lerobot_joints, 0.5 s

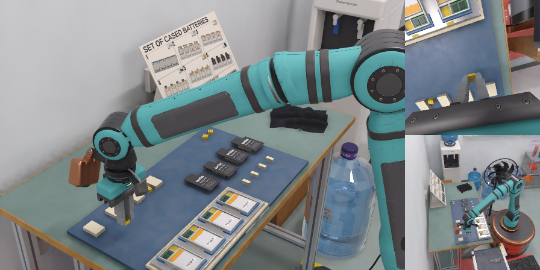R joints -21 11 105 0 63 26, 687 239 66, 0 0 -100, 8 100 0, 15. Camera 34 904 863, 47 -71 -53, -84 -55 0
{"j1.pos": -21.0, "j2.pos": 11.3, "j3.pos": 105.3, "j4.pos": 0.1, "j5.pos": 63.4, "j6.pos": 25.6, "grip.pos": 14}

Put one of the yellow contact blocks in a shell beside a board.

{"j1.pos": -24.6, "j2.pos": 1.2, "j3.pos": 117.3, "j4.pos": 0.1, "j5.pos": 61.3, "j6.pos": 26.1, "grip.pos": 11}
